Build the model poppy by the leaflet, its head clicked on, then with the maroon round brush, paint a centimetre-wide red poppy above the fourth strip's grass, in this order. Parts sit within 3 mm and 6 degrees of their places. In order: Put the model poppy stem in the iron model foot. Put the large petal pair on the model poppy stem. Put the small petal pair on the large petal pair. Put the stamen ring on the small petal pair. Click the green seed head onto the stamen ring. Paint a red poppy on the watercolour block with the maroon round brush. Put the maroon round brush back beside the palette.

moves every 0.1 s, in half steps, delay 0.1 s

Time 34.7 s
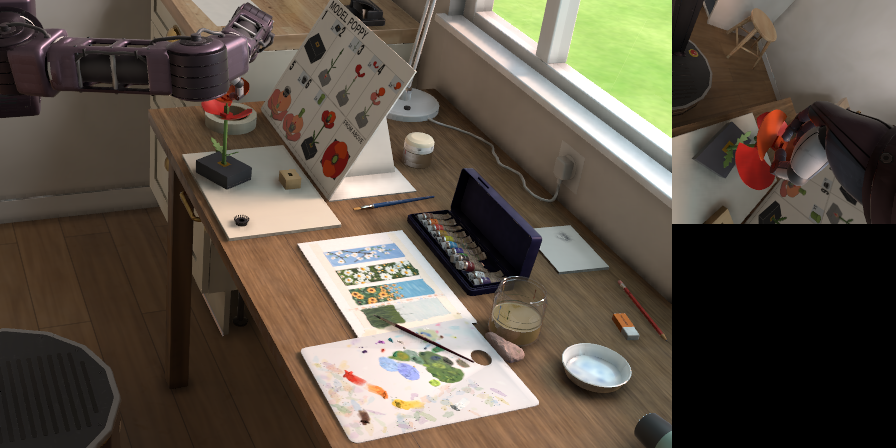C531 R469702699523596513428508569006t514525591i515551592m506537556r492535550l482534545e462653615

R497506503476506504500
R497508503483504503500
R497510503
R497512500497500500500
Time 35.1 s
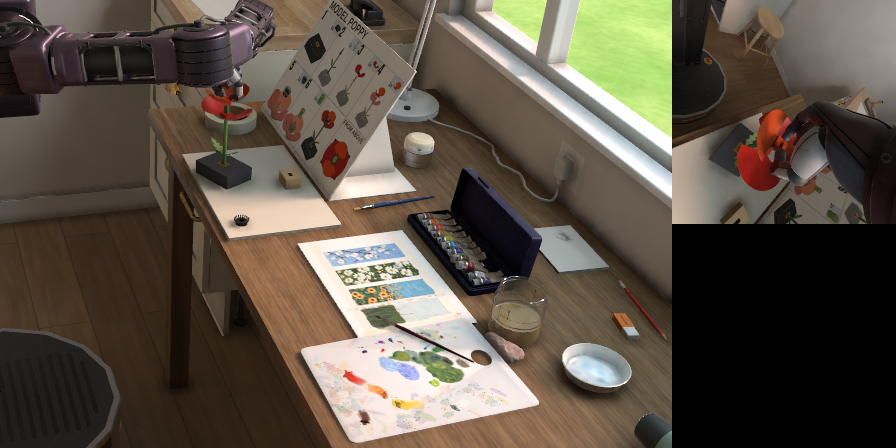C531 R469704698521598499430516570006t514525591i515551592m506537556r492535550l482534545e463650621

R497514500e500500500
R497512500
R497508503
hold
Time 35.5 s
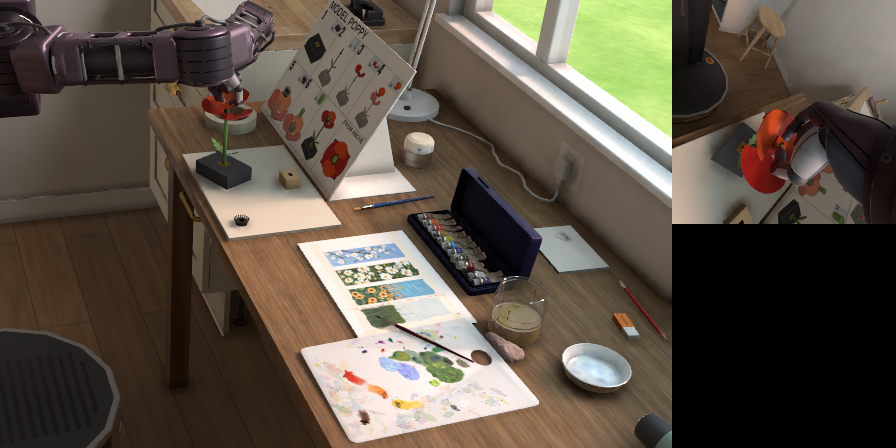C531 R469706698521598498430516570006t514525591i515551592m506537556r492535550l482534545e463650622

hold
hold
R499504501
R499510501497498500500
R499514501
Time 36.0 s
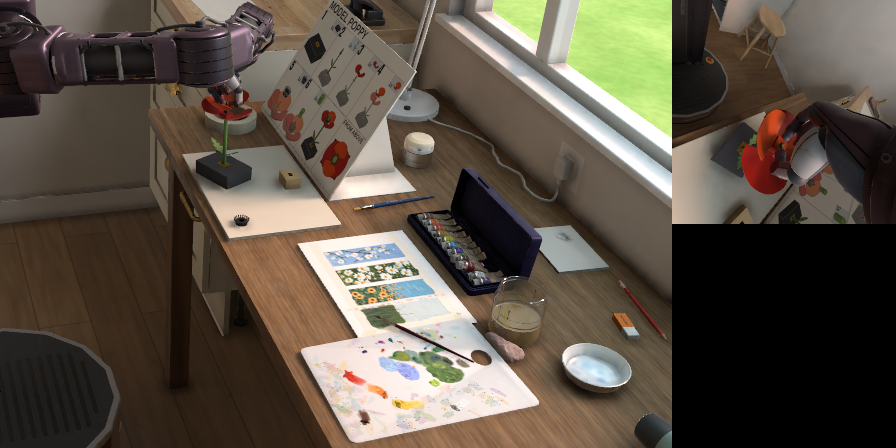C531 R469707698521598498430516570006t514525591i515551592m506537556r492535550l482534545e463650622

R496512501t501502499m500500501r500499501
Rt500501500i500499500m500500501r500500501
R496502501t500499500i500501500m500500499r500501500
R499500501t499496500i499504500m500500499r500501499
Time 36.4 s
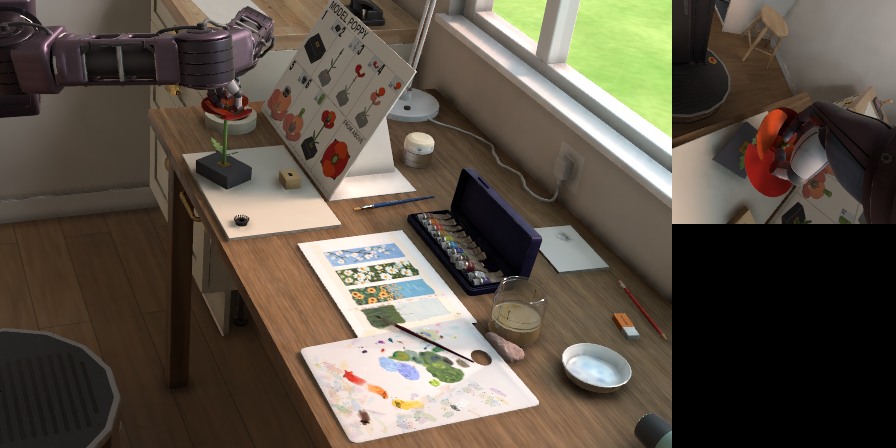C531 R469709698521598497429517569006t514525591i515551592m506536557r492535550l482534545e464652623

Rt499495500i499506500
Rt500497500
hold
Ri500502500m500500503r500500502l500500501
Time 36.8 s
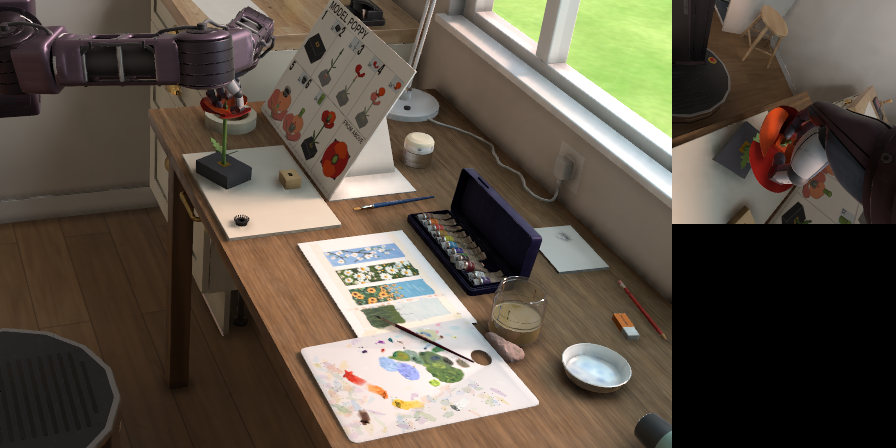C531 R469709698521598497430517569013t513520591i514556592m506536556r492536550l482534545e464652623

Rt500501500m500500504
Ri500501499m500500505r500498503l500500501
Rr500498503l500500501
Rr500499503l500500501
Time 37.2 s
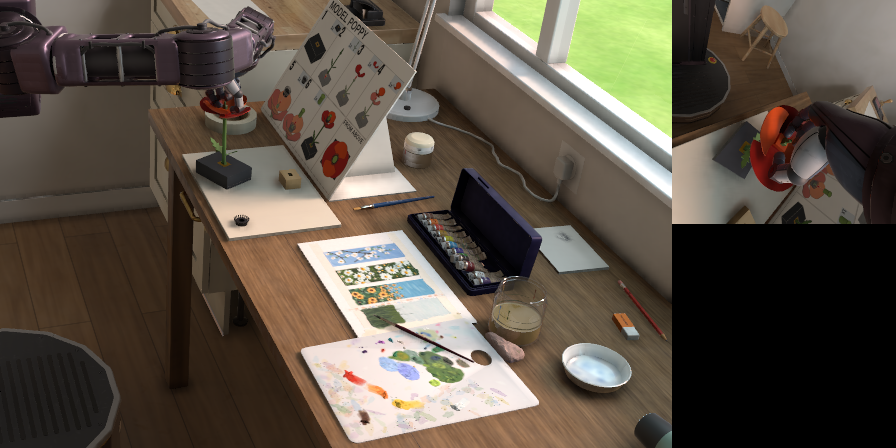C531 R469709698521598497430517569013t514521591i514558592m506536561r492534552l482534546e464652623

Rl500500501
Rm500500501l501499503
R497488500r500500501
R497468500
R499450496499502501500t499493500i499506500
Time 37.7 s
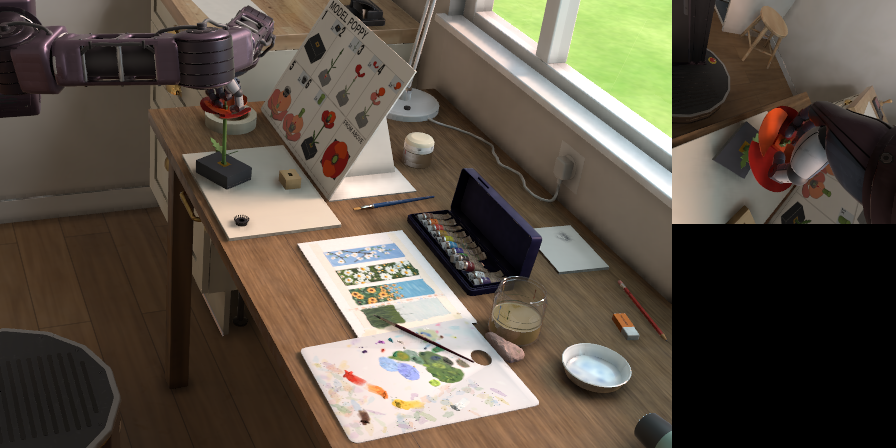C531 R469708698521598497430517569013t514521591i514558591m506536562r492534555l482533550e464651623

R502442484499508501500
R511454456499514504500t500495500e486476455
R520476420500522506500i500502500e480490422
R527500393500524506500e472506399
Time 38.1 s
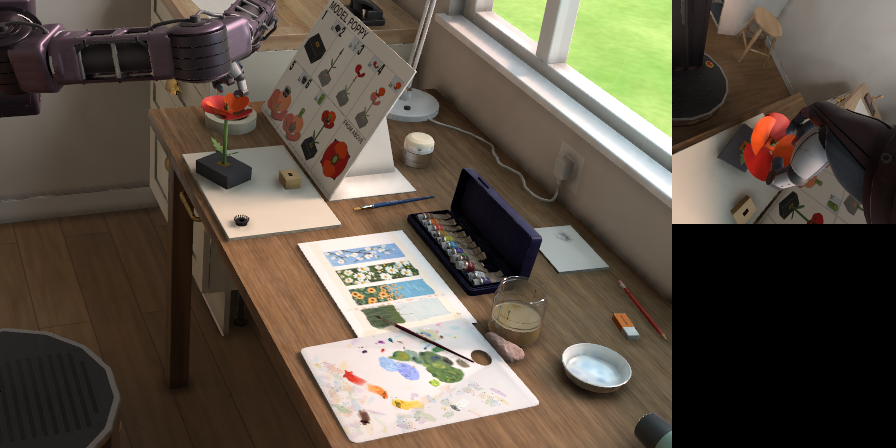C531 R470699695520598496433517572022t513515591i513563591m506536562r492534555l482533550e462647619

R530512382500526506500e466518396
R530516384498526507500e462522403
R530516387498526507500e459522412
R528528394498526507500e461526426
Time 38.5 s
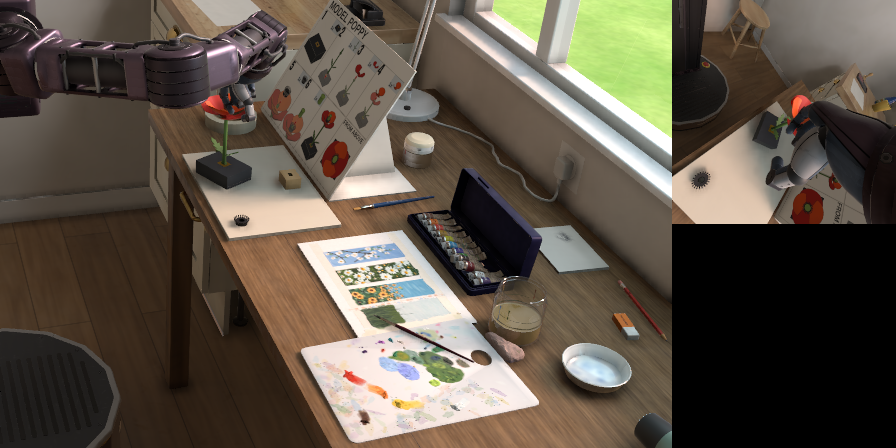C531 R477701671514599493447513584023t513515591i514564591m506536562r492534555l482533550e456649600

R524548407500526506500e464530437
R518574435500526506500
R508600468497526506500
R503614492497526506500
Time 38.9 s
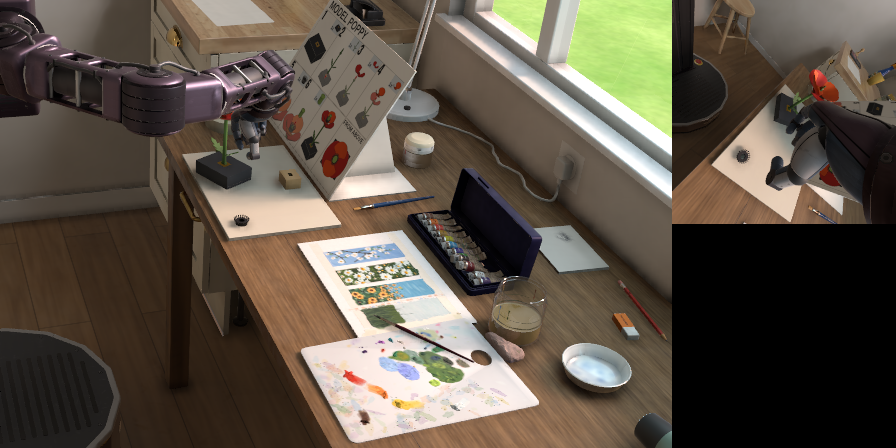C531 R481709655509599492460511591023t513515591i514564591m506536562r492534555l482533550e450655587

R499622501499524504500
R500608503501522504500e508536509
R499588501500518503500
R499558501500512503500
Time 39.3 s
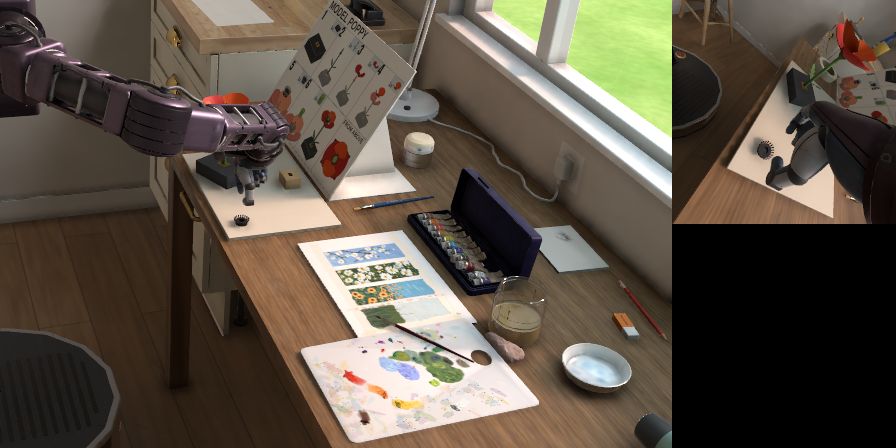C531 R481734654502599490476511596023t513515591i514564591m506536562r492534555l482533550e450663588

R499528501500506500500
hold
hold
hold
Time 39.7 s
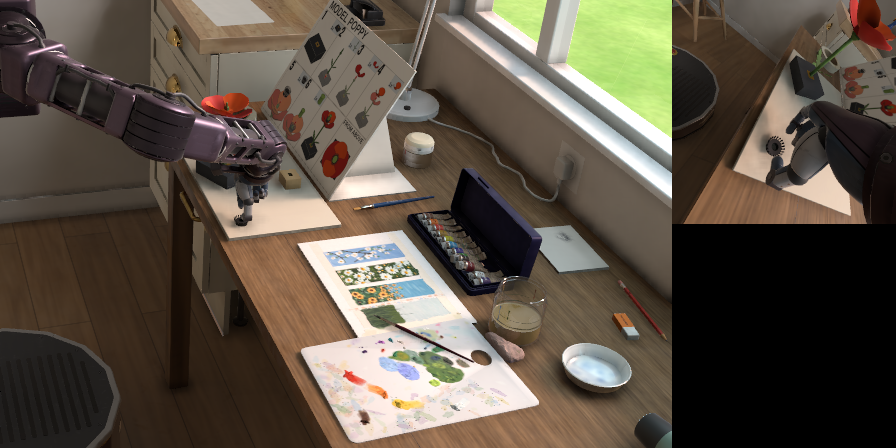C531 R481739654501599489480511597023t513515591i514564591m506536562r492534555l482533550e451666589

R497508503
R497520503
R497526503
R499524501
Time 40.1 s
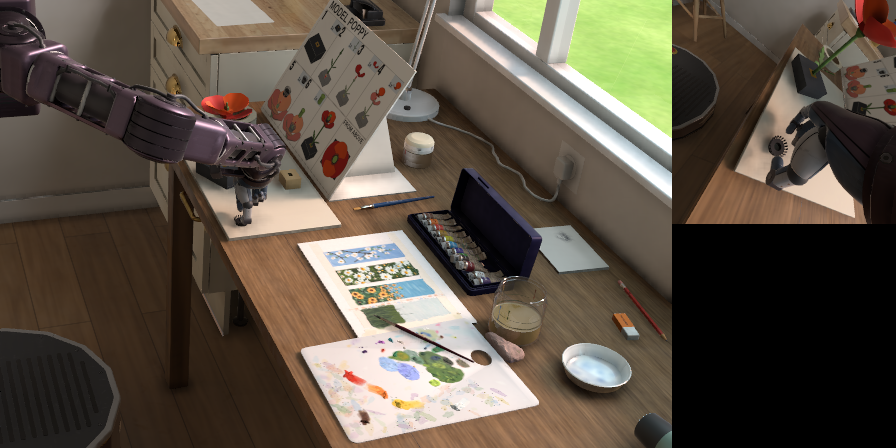C531 R481742654502599489480511597023t513515591i514564591m506536562r492534555l482533550e452667589

R499514501501500499500
R499506501
hold
Rt500505500i500495501
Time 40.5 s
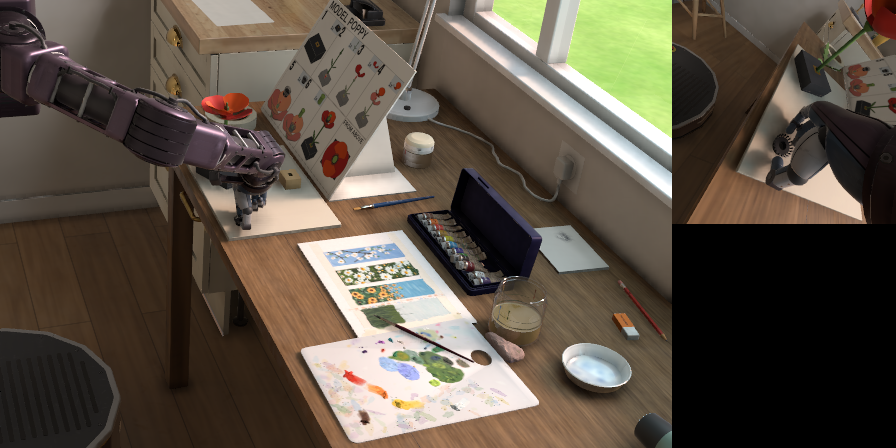C531 R481744654502600490480510597023t513515591i514564591m506536562r492534555l482533550e452669590

hold
Rt501505500
Ri501495500
Ri501495500
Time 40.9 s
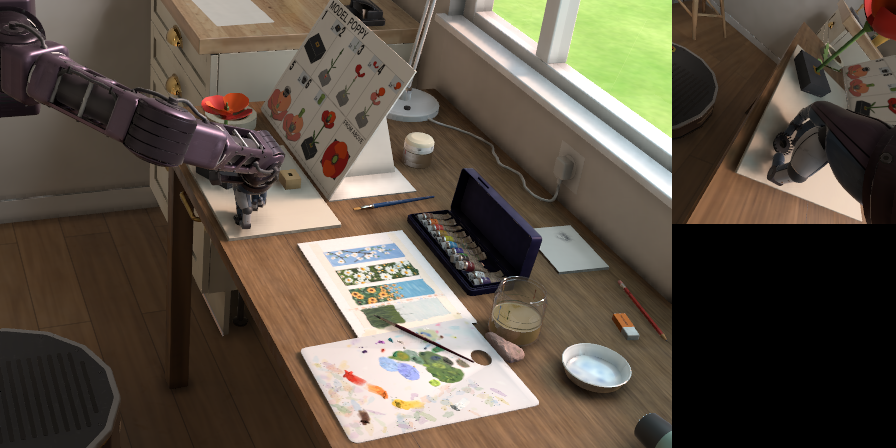C531 R481744654502600490480510597016t514519591i514560592m506536562r492534555l482533550e452669590

Rt499497500i500499500
Rt499501499i500498499m500500499r500500499l500500499
Rt500503498i500497498m500500497r500500497l500500498
R500498500i501495499
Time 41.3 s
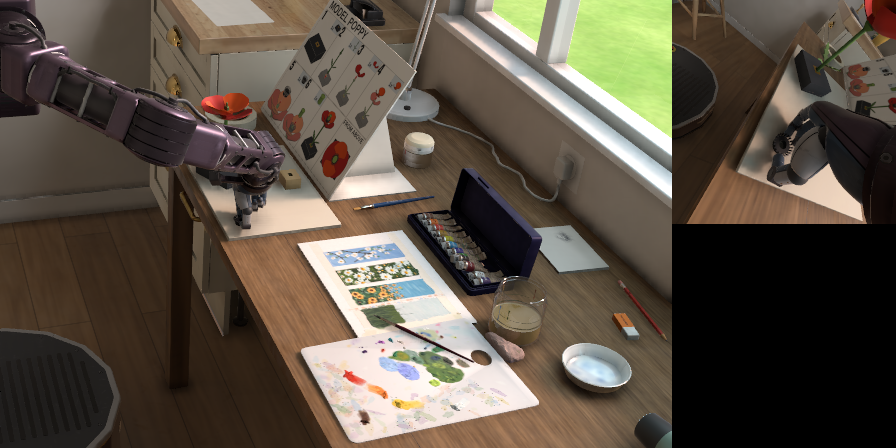C531 R481744654502599490480510597016t514519591i514558591m506536562r492534555l482533549e452669590

R499488501t501504499m500500497l500500498
R499476501m500500497r500500498l500500498
R499460501499496499500i501495498r500500498
R499446501500494500500t500503499m500500497r500500498l500501498
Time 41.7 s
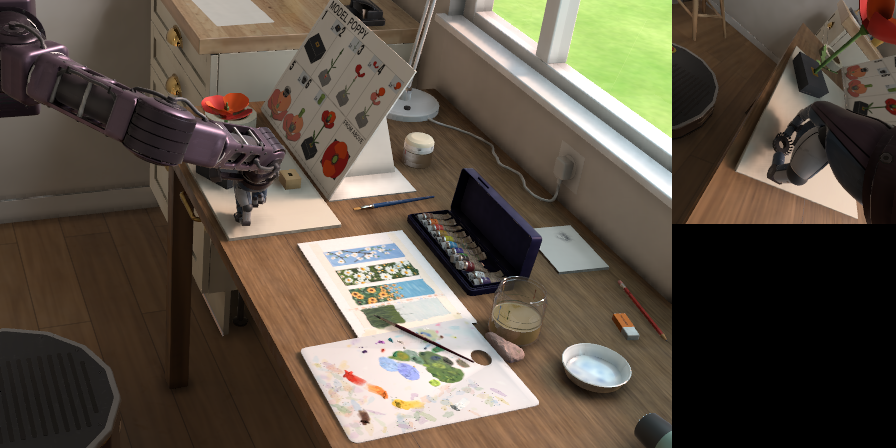C531 R481742654502599490480510597014t514520590i515557592m506536558r492534552l482533547e451668589

R497424503500490500500r500500498e495468489
R497404503500486500500
R497386506500484500500m500501498r499501498l500501498
R496382513500482500500
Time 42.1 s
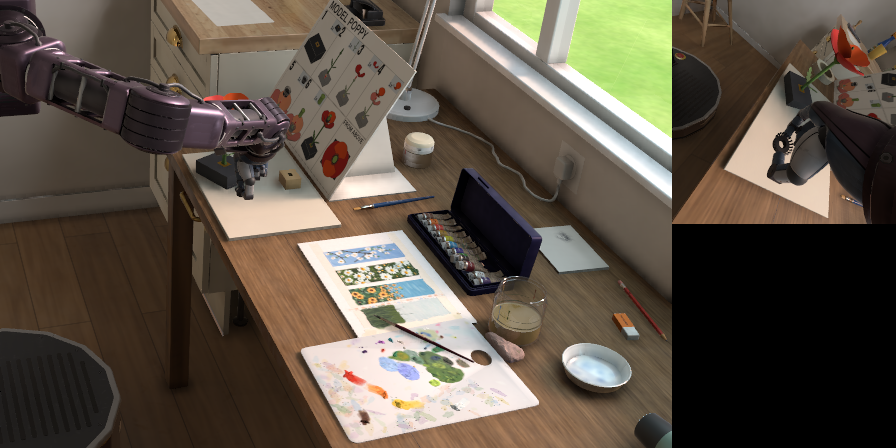C531 R481726654503599490472510596014t514521590i515557591m506537555r492534550l482534545e450662587

R490388532500480500500e510456519
R482402559500478500500e522452540
R475428586499478501500
R470452604499480501500
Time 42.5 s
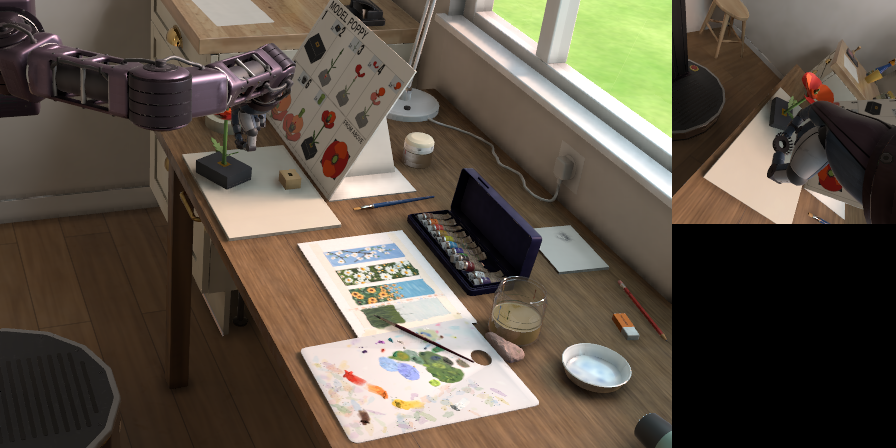C531 R479706662505599491460510591014t514521590i515557591m506537554r491535548l482535544e451654590

R469472614500482500500
R469482617501482499500e537482590
R467490613503482500500e531482592
R470494604501484501500e526490589
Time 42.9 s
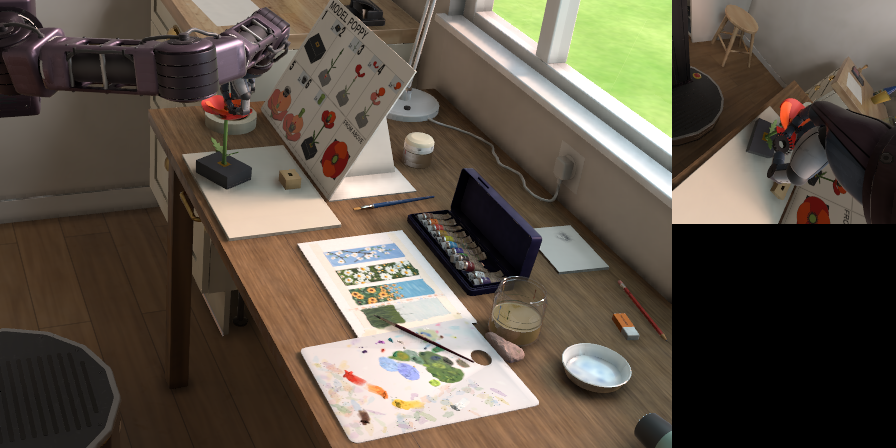C531 R473701683506599491449511585014t514521590i515557591m506537554r491535548l482535544e459650606

R475504580500488500500e517500570
R484510555501490499500
R490510527
hold
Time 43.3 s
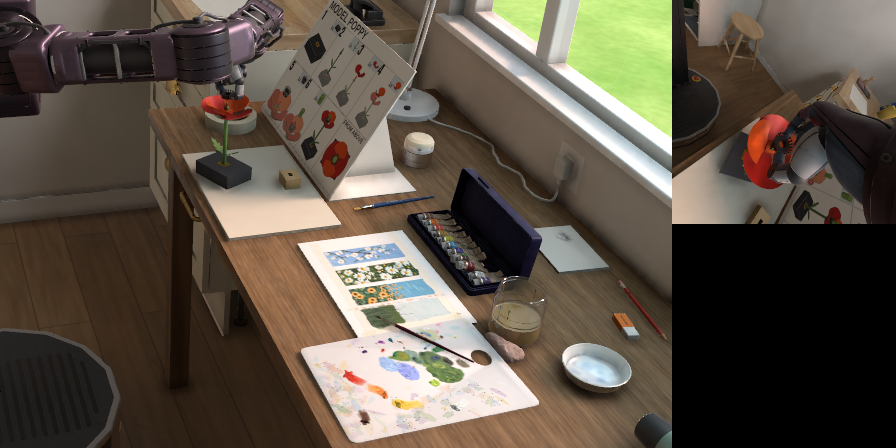C531 R470701697506599492442510581014t514521590i515557591m506537554r491535548l482535544e463648620

hold
hold
R500508500
R501516501499500499500
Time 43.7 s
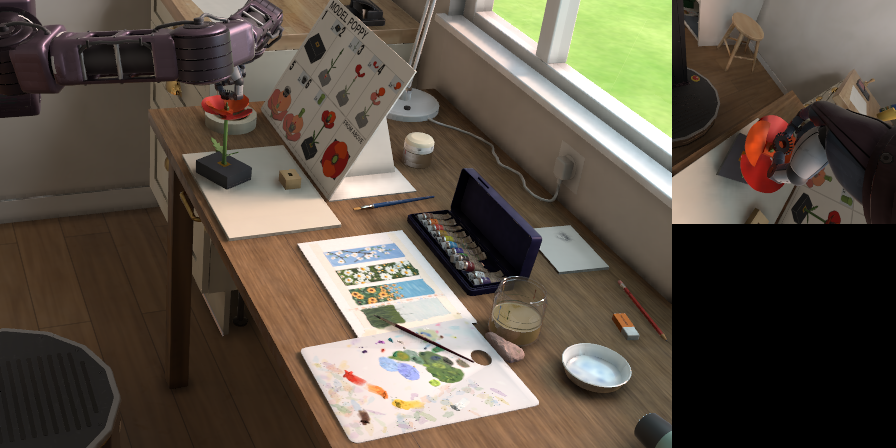C531 R469702698507600493441510580014t514521590i515557591m506537554r491535548l482535544e463649621

R501520501
R500518500
R497516500
R497516500
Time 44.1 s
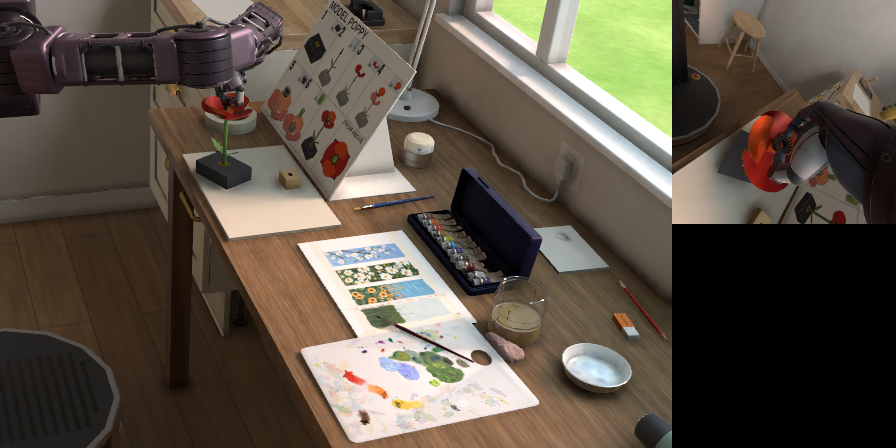C531 R470706698507599492441511580014t514521590i515557591m506537554r491535548l482535544e463651622

hold
hold
hold
R497502503500500497500
R497506503499500496500t499502500i500496499r500501500
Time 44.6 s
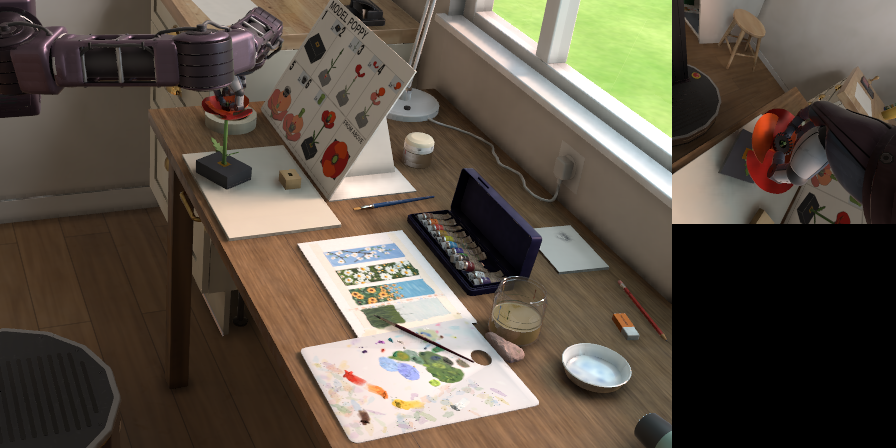C531 R470707698507599492441511580014t514521590i515557591m506537554r491535548l482535544e464652622

R497504503499500496500t500501500i500499500r500501500
Rt500499500i500501500r500499500
Rt500497500i500503500r500499500
Rt500494501i500504500
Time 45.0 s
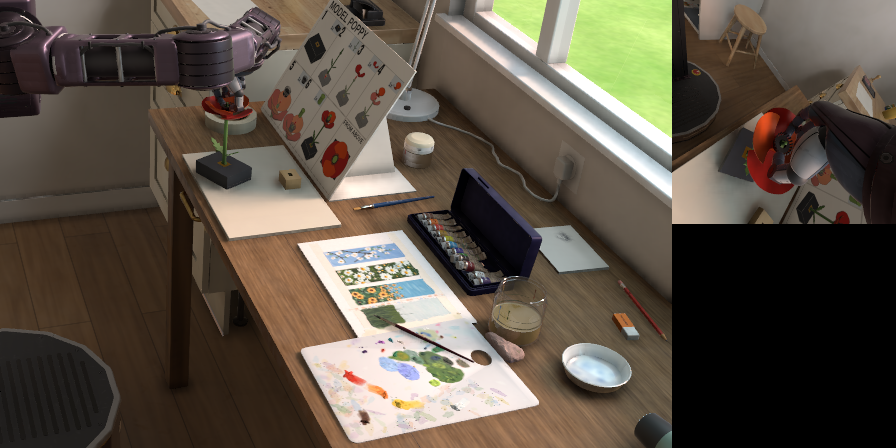C531 R470708698509599492442512580015t514520591i514558592m506537554r491535548l482535543e464652622

hold
Rt500498500i500503500m500499502r500500502l500500501
Rt499500499i499502500m500500505r500498502l500500503
Rm500500505r500499505l500498504
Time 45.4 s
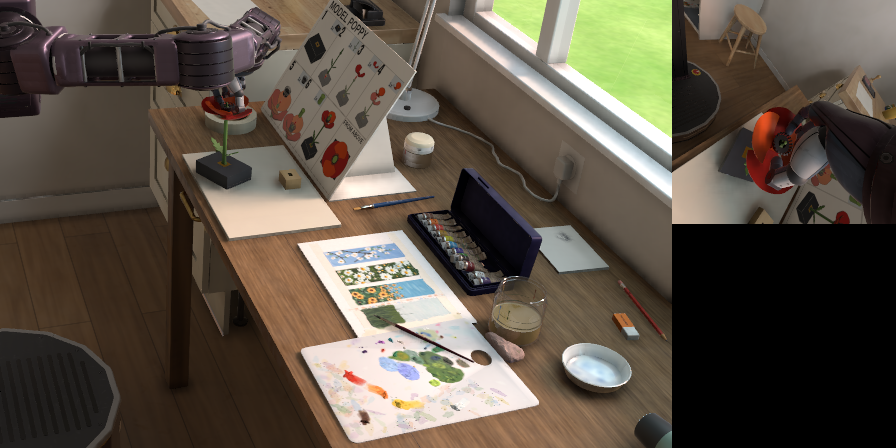C531 R470708698509599492442512580022t514515592i514562592m506537554r491534549l482535544e464652622

Rm500500505l500499502
Rm500500504l501498503
Rr500500502
Rl501499502
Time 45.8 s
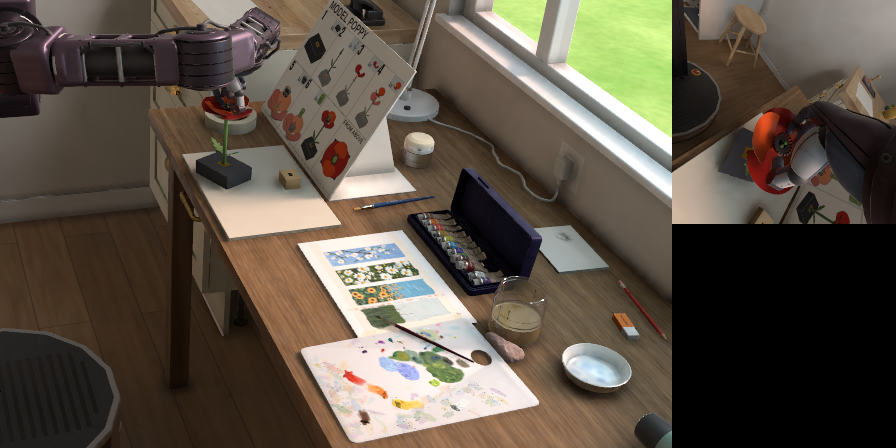C531 R470708698509599492442512580022t513515591i513563592m506537561r491533553l482533547e464652622

hold
R496490501r500501501l500500501
R494472503499502499500
R490464510500512497500t500502500i500498500e494468500
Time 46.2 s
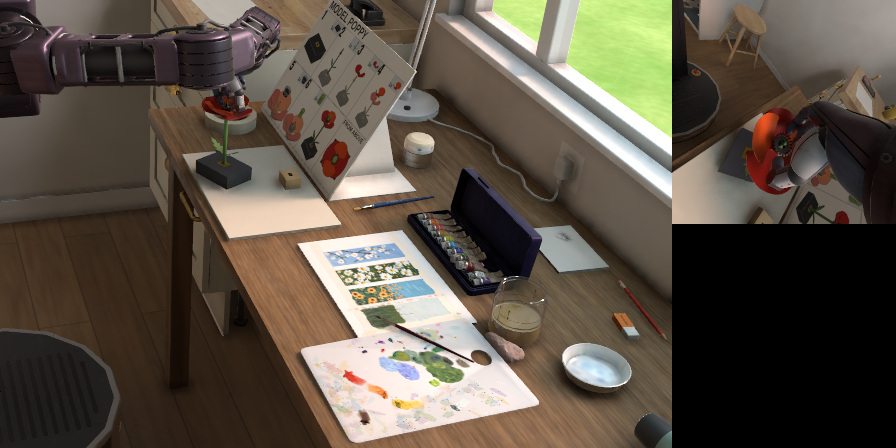C531 R469707698509599492442512580022t513515591i513563592m506537562r492533555l482532550e464652622

R483476517501526499500t501505499i501496499m500500499r500500498l500501499
R477490525501538499500t500501500i500499500m500500501r500500499l500501500
R474498528503542500500t500503499i500497499m500499499r500500499l500500499
R474500528504542499500t500499500i500499500m500500501r500500501l500500501
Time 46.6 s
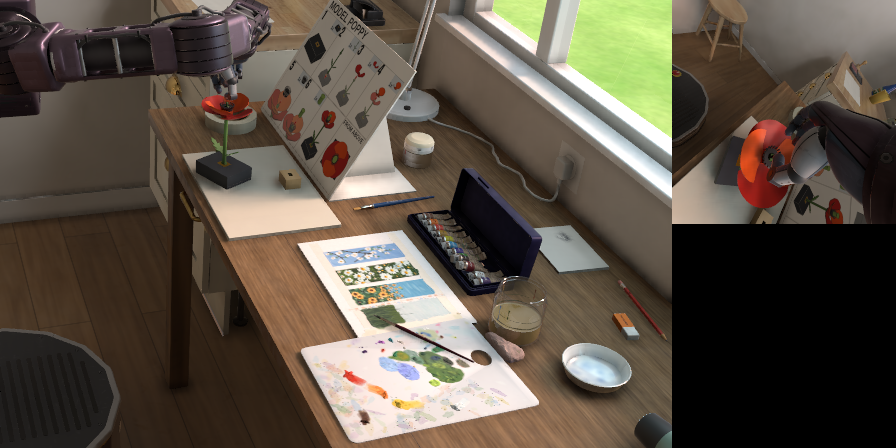C531 R467703701509599490458512590018t514518590i514561591m506537562r492534554l482533549e462646622

R474500525504542499500t500502499i500496499m500500499r500500499l501500499
R476498524503544497500t500499500i500499500m500500501r500500501l501500501e487452515
R476498524503544497500t500503500i500497500m500500499r500500499l500500499
R476500524503544497500t501500501i500501501m500500501r500500501l500500501
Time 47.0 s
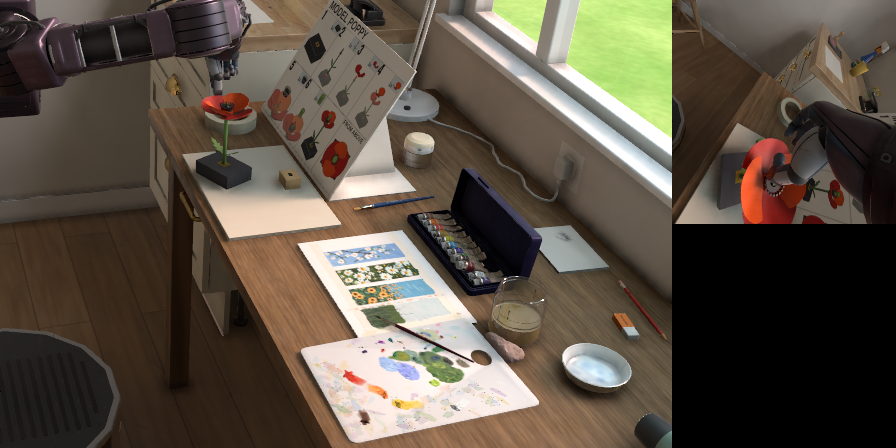C531 R462703706507599490485511598016t514519590i514558591m506537562r492534555l482533549e461639624

R474506522504544499500
R474512519504544499500t500499500
R474520519501544499500
R477526519501544499500
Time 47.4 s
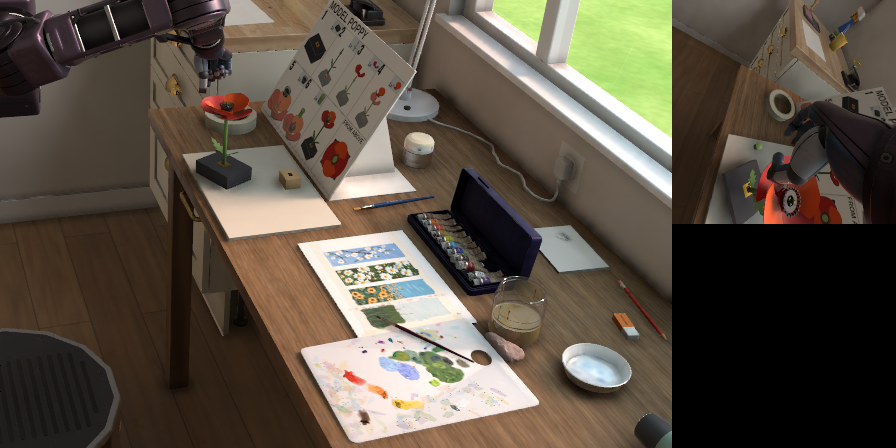C531 R458705710506599491514508599016t514519590i514559592m506537563r492534555l482533550e458630630

R478530521503544497500
R480528522503544497500
R481526524503544497500
R486526522503544497500
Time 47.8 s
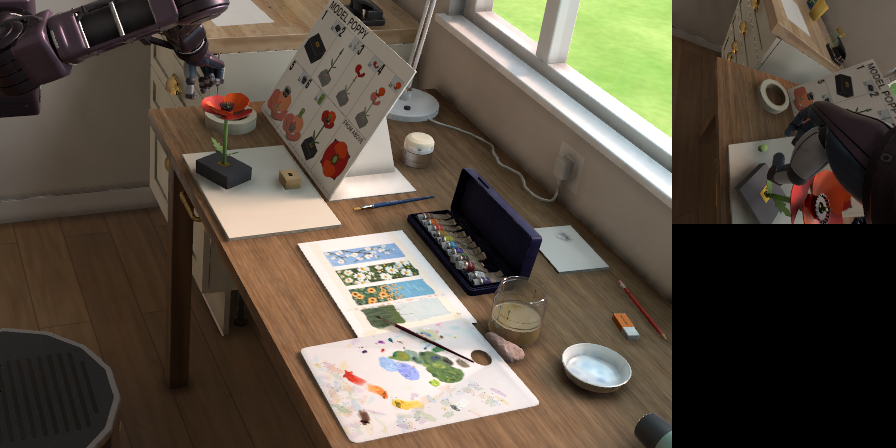C531 R454710714504599490542507591016t514519590i514559592m506537563r492534555l482533550e458631638

R491528520504544499500e504524547
R497530520504544499500
R503532520503544497500e506542544
R510536521503542497500e509558541
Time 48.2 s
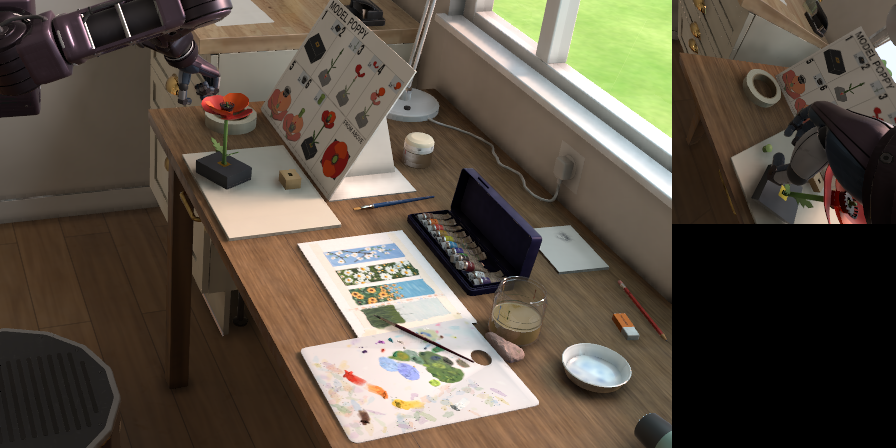C531 R453716717503600492566504575016t514519590i514559592m506537563r492534555l482533550e459636648

R515544521503544497500
R521552519503544497500
R521554516504544499500e494538548
R525550509504542499500
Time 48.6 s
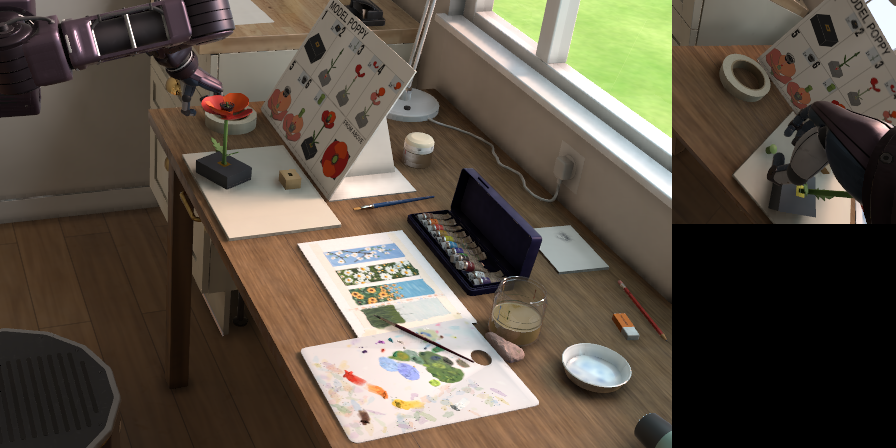C531 R455723721502600492583503556016t514519590i514559592m506537563r492534555l482533550e460647656

R528542500504542499500
R528534492506542500500
R527526488507544499500e500522508
R523520486507542499500e497512511
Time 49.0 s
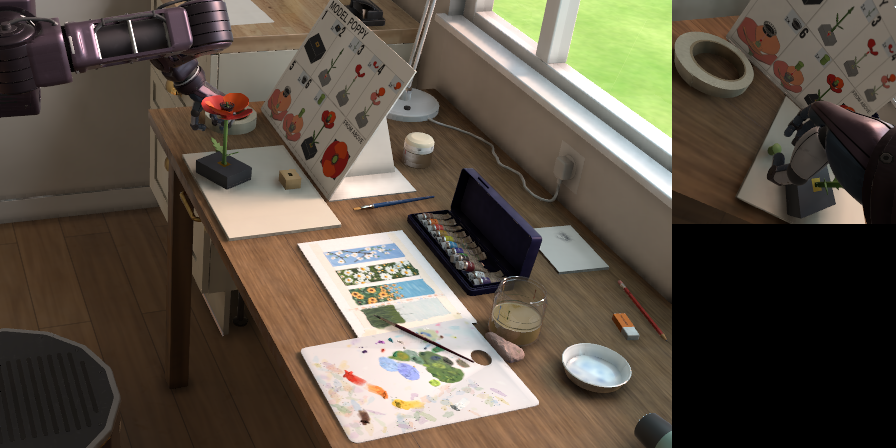C531 R462733721500600496596501527016t514519590i514559592m506537563r492534555l482533550e459654661

R517516489506538500500e496504513
R511512492506528500500e494500514
R503506494503516500500
R500500497
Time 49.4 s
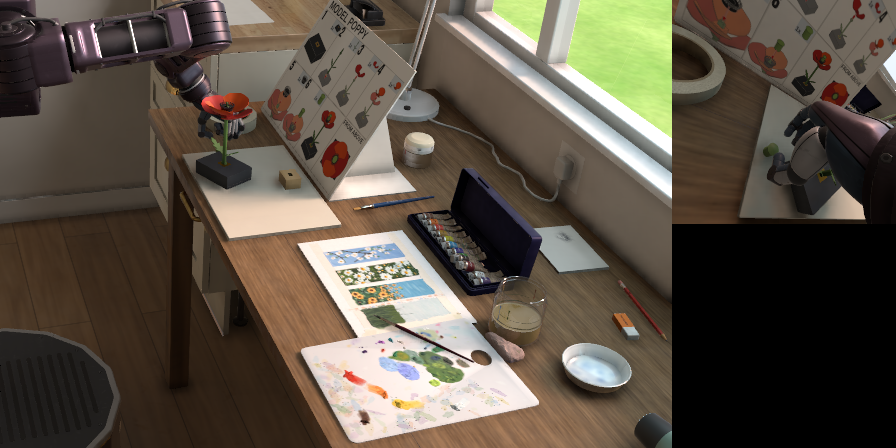C531 R465736719499600500600501504016t514519590i514559592m506537563r492534555l482533550e459655663

hold
hold
R499510501499498499500
R500520500
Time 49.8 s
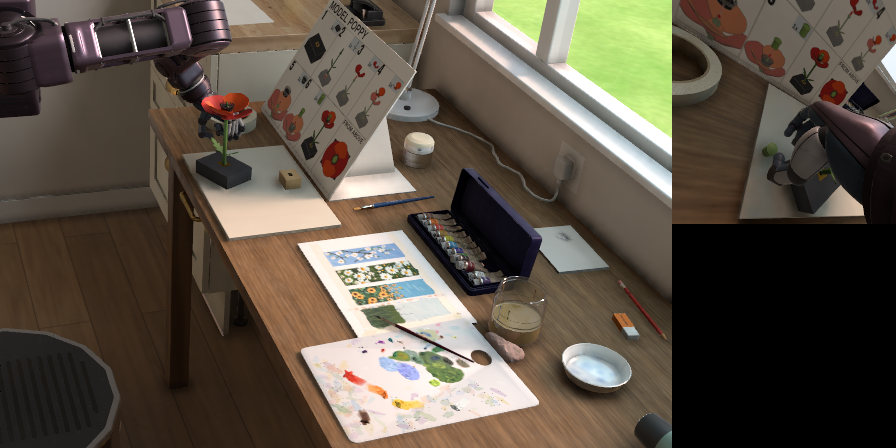C531 R465736719499600500600501503016t514519590i514559592m506537563r492534555l482533550e459655664

R500528500499498499500
R500524500
R497516500
hold
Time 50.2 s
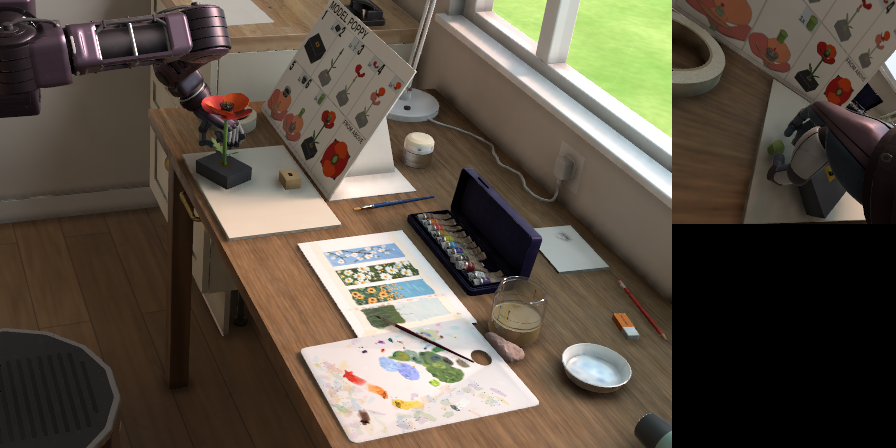C531 R465741719500600499600500504016t514519590i514559592m506537563r492534555l482533550e459658664

hold
R499498501t501505500i501495500
hold
Ri500495500
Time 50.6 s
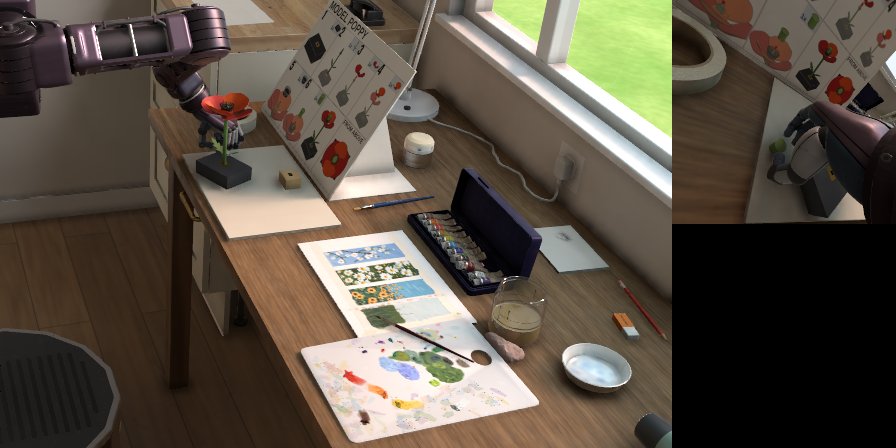C531 R465741719500600500600500504013t514521590i515556592m506537563r492534555l482533550e459659665

Ri500495500
Rt500502500i500495500
Rt500502500i501495500
hold
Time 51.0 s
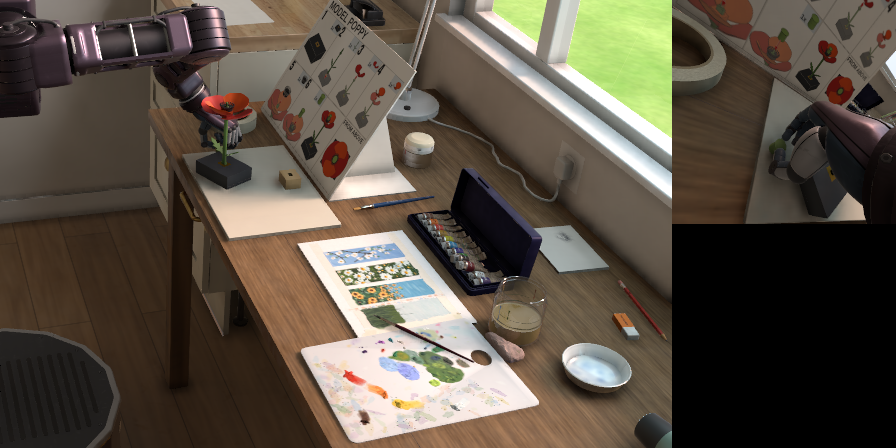C531 R465741719500600500600500504007t515525590i515551592m506537563r492534555l482533550e459659665

Rt500501499i501498498m500500499
Rt500504498i501495497m500500497r500500498l500500498
Rt501506497i501494496
R497498500m500500497r500500497l501500498
